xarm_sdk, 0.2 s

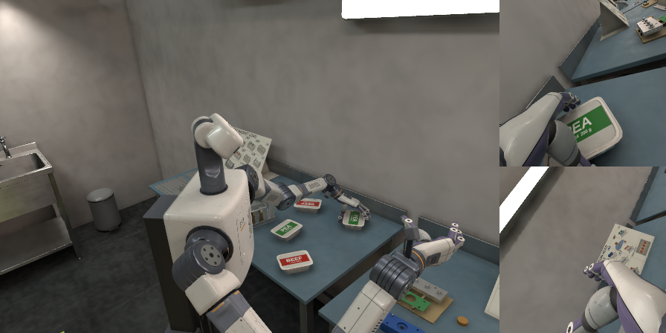R 613 -32 484, 4 100 6, 99 -3 -13, 96, tips 15 -12 123, 21 106 124, 4 106 125, -13 107 122, -28 104 102. L 481 669 29, 16 -18 -97, -97 15 -18, 96, tips 15 20 119, 21 -113 120, 4 -113 121, -13 -114 118, -28 -111 98. Base. Camera 376 -849 1013, -22 89 -41, 97 21 -9
right.set_servo_cartesian([613.4, -32.0, 483.9, -66.4, -81.7, -25.4])
right.set_gripper_position(850)
right.move_thumb(14.9, -12.0, 123.1)
right.move_index(21.1, 105.6, 124.2)
right.move_middle(3.9, 106.3, 125.3)
right.move_ring(-12.6, 106.7, 121.6)
right.move_little(-28.1, 104.4, 102.2)
left.set_servo_cartesian([481.1, 669.5, 28.8, -169.3, -8.9, -100.2])
left.set_gripper_position(850)
left.move_thumb(15.0, 19.8, 119.0)
left.move_index(20.9, -112.6, 120.0)
left.move_middle(4.0, -112.9, 121.5)
left.move_ring(-12.7, -113.5, 118.0)
left.move_little(-28.2, -110.6, 97.9)
base.move(0.0, 0.0, 0.0)

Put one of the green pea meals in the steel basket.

right.set_servo_cartesian([613.4, -32.1, 483.9, -66.5, -81.7, -25.3])
left.set_servo_cartesian([481.2, 670.1, 27.1, -169.3, -8.7, -100.2])
left.set_gripper_position(845)
left.move_thumb(14.9, 17.8, 119.0)
left.move_index(20.9, -106.6, 123.0)
left.move_middle(4.0, -109.9, 122.5)
left.move_ring(-12.7, -112.8, 118.5)
left.move_little(-28.3, -110.7, 98.4)
